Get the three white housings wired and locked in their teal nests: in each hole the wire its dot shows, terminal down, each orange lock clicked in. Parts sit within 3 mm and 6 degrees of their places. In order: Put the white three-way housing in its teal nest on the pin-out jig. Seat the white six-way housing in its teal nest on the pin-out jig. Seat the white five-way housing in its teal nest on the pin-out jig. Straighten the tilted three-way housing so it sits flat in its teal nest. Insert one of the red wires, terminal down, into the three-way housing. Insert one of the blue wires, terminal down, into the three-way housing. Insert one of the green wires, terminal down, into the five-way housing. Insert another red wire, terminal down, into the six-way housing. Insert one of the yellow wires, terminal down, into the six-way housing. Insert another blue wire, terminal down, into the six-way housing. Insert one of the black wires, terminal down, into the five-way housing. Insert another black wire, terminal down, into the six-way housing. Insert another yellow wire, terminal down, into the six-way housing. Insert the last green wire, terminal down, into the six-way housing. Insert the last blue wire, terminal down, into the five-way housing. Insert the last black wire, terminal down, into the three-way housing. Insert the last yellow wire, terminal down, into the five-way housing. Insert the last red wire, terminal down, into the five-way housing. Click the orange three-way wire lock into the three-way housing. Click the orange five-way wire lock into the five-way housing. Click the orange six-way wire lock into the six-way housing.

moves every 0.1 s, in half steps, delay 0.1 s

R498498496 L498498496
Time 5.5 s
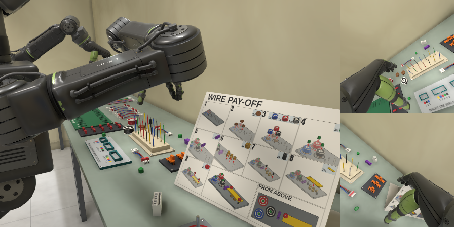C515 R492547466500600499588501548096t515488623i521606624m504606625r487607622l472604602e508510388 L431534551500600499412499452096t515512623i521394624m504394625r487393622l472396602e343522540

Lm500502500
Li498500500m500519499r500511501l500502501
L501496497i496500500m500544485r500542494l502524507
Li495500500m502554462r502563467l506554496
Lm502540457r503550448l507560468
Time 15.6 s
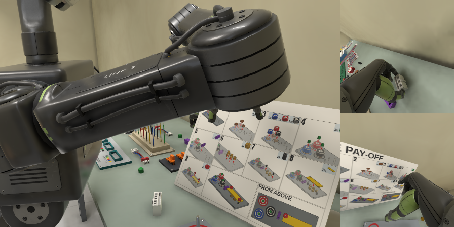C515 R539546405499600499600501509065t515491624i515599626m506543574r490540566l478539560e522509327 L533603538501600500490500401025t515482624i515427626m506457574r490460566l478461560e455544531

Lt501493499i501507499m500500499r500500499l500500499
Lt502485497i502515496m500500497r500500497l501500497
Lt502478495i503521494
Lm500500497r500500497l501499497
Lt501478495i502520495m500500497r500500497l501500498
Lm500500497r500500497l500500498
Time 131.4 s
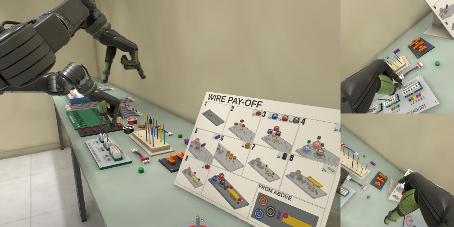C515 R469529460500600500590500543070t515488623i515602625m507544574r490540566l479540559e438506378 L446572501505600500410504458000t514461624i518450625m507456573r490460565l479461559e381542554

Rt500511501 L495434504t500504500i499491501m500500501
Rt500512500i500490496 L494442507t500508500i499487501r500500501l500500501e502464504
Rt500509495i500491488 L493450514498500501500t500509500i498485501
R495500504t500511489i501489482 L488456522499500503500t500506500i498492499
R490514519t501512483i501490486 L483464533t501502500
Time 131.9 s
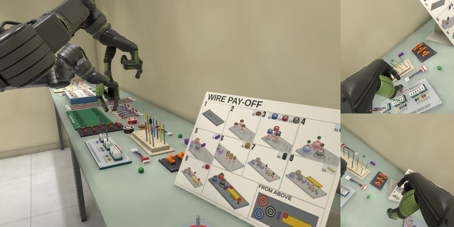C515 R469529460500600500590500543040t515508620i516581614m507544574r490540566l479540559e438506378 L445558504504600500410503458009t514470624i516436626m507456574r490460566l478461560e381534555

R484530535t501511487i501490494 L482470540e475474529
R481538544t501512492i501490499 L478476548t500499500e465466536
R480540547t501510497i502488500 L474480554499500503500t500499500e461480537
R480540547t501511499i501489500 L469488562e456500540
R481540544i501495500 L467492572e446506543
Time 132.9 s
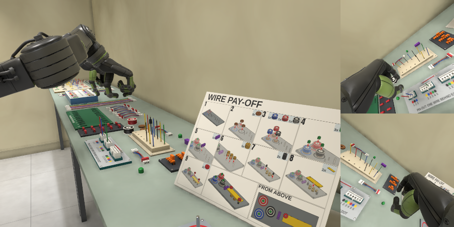C515 R460551484500600500590500543008t517529606i519560607m506544574r490540566l479540559e444512397 L428552543500600499410500457007t515469624i515436626m507456574r490460566l478461560e349531578

R483540544t500504499i500497499m500500499l500500499 L483498537
R482542542t500504500i500501500m501500500r500500501l500499500 L490498517
R482542542t500502499i500499499r500500501
R482540542t500501500i500502500m500500501 L499498498
R482540542t500501500
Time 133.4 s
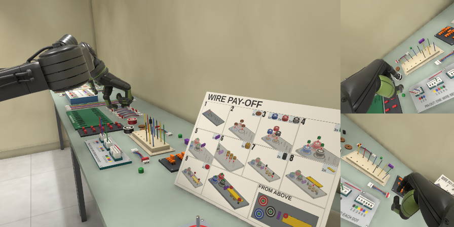C515 R456563497500600499590500543003t518533606i518559607m507544574r490540566l478539559e445516410 L426552549500600499410500457007t515469624i515436626m507456574r490460566l478461560e344532580

R482540542500498500500i500501501
R482540542
R482542540
R484542539
R485544536
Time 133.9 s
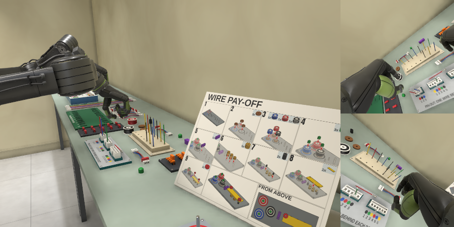C515 R451575509500600499590500544003t518534606i518560608m506544574r490540566l478539559e444522423 L426552549500600499410500457007t515469624i515436626m507456574r490460566l478461560e344532580

R484546535
R486548534
R488552529
R490554523
R490556519
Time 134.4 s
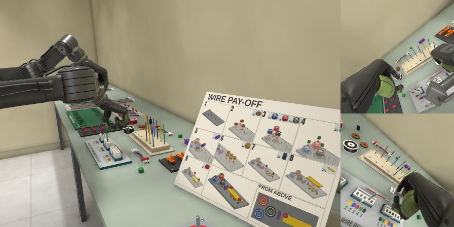C515 R448590518500600499590500544003t518534606i518560608m506544574r490540566l478539559e442530433 L426552549500600499410500457007t515469624i515436626m507456574r490460566l478461560e345532580

R492558512
R496554506
R499546503
R498534501
R499518498
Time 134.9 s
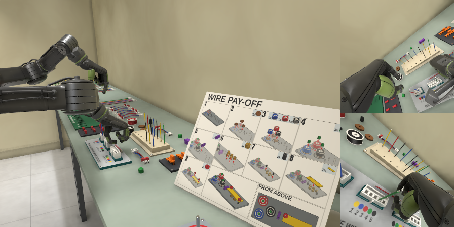C515 R447604521501600499590500544003t518534606i518560608m506544574r490540566l478539559e440537436 L426552549500600499410500457007t515469624i515436626m507456574r490460566l478461560e345532580

hold
hold
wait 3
R500496496 L500498496
hold
hold
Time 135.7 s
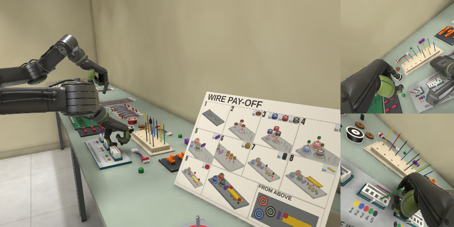C515 R447604520501600499590500544003t518534606i518560608m506544574r490540566l478539559e441538436 L426552549500600499410500457007t515469624i515436626m507456574r490460566l478461560e345532580

hold
R501508497500498500500i500499500
R502516495
R501516493
R500510496
R498506496
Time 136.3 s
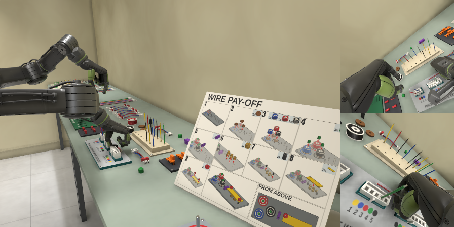C515 R448608520501600499589500545002t518534606i518560608m506544574r490540566l478539559e441540435 L426552549500600499410500457007t515469624i515436626m507456574r490460566l478461560e345532580

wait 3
R499498498
hold
R499500498
R499502498
R499502498
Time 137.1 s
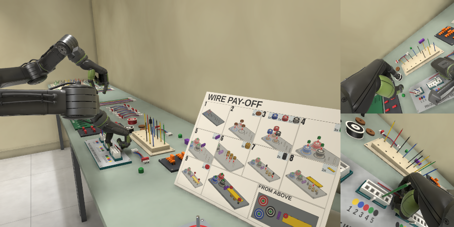C515 R448609520500600499589500545002t518534606i518560608m506544574r490540566l478539559e440540436 L426552549500600499410500457007t515469624i515436626m507456574r490460566l478461560e345532580

R499500498
R499500498
R499502498
hold
R499498498
Ri499501500
hold
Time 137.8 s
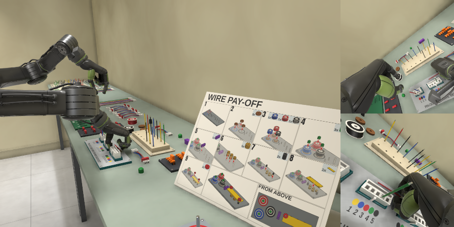C515 R448609520501600499589500545002t518534606i518560608m506544574r490540566l478539559e440540436 L426552549500600499410500457007t515469624i515436626m507456574r490460566l478461560e345532580

hold
Ri499501501
hold
Rt500502500i500499501
R498498496t500504500i500496500
Ri501495500
Rt500503500i501495500
Ri501495500
Ri500496500
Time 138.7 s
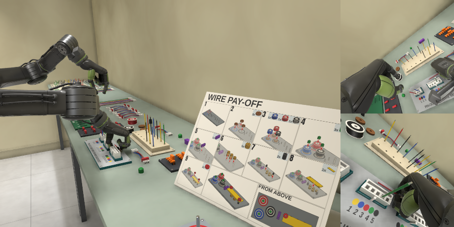C515 R448609520501600499589500545000t518538606i519554608m506544574r490540566l478539559e440540436 L426552549500600499410500457007t515469624i515436626m507456574r490460566l478461560e345532580

Rt500498500i500499500
R499500498t500501499i500498499m500500498r500500498l500501499
Rt500502498i500497498m500500497r500500497l501500497
Rt500503498m500500497r500500497l501501497
R498500496i501497499m500500497r500500497
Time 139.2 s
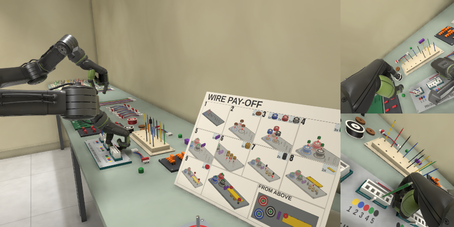C515 R448609520501600499589500545000t517538605i519552607m507544572r490540564l479539557e440540436 L426552549500600499410500457007t515469624i515436626m507456574r490460566l478461560e345532580

Rm500500497r500500497l501500498
Rm500500497r500500497l500500498
Rm500500497r500500497l500500498
Rm500500497l500501498
hold
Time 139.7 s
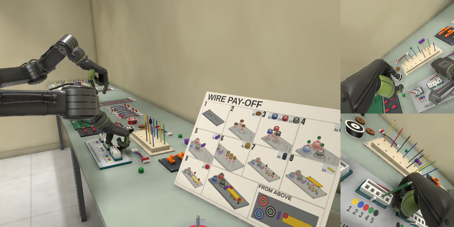C515 R448609519501600499589500545000t518538605i520552607m507544566r490540559l479540554e440540435 L426552549500600499410500457007t515469624i515436626m507456574r490460566l478461560e345532580

Rm500501498r500501499l500501499
hold
R497496499
R497488499t501503499m500500499r500501499l500500499
R499480498
R499478498
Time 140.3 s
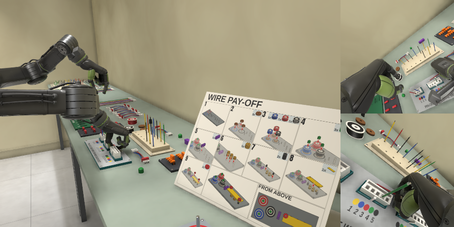C515 R448607520501600499589500545000t518538606i520552608m507545564r490541558l478541552e441539435 L426552549500600499410500457007t515469624i515436626m507456574r490460566l478461560e345532580

R498478496
R499476498
R501474497
R499472498500498500500
R498478496
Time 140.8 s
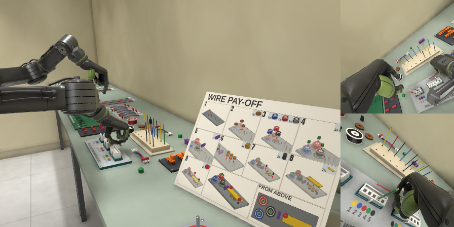C515 R448601520500600499589500545000t518538606i520552608m507545564r490541558l478541552e441536435 L426552549500600499410500457007t515469624i515436626m507456574r490460566l478461560e345532580

hold
R499496498
hold
hold
hold
R499470498 L477510501
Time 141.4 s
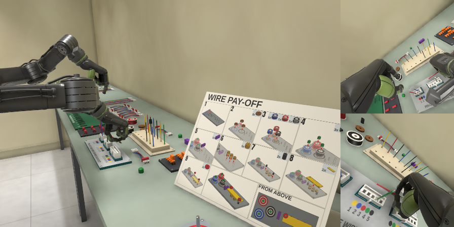C515 R448600520500600499589500546000t518538606i520552608m507545564r490541558l478541552e441535435 L426552549500600499410500457007t515469624i515436626m507456574r490460566l478461560e345532580

R498440496 L453526506
R498412496i500497498r499501499 L431538511
R498396496 L417544514502500499500
R498400496 L423542512
R498418496 L438536508
